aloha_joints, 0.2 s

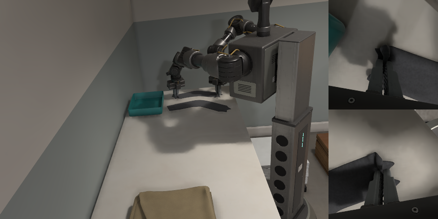R joints 97 23 -123 112 -60 -4 80, 456 -187 14, 0 0 -100, -100 -10 0, 4. L joints 88 -17 -131 33 -51 23 -51, 688 -22 16, 22 -10 -97, -43 -90 0, 5. Torso joints 705. Base. Camera -675 1388 867, 65 -62 -43, -72 -68 -11
[1.528, -0.299, -2.284, 0.573, -0.888, 0.400, -0.896, 0.04, 1.695, 0.404, -2.143, 1.955, -1.046, -0.076, 1.398, 0.04, 0.705, 0.000, 0.000, 0.000]

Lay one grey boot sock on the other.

[1.515, -0.312, -2.302, 0.541, -0.883, 0.424, -0.900, 0.06, 1.690, 0.400, -2.145, 1.943, -1.043, -0.075, 1.391, 0.05, 0.705, 0.000, 0.000, 0.001]
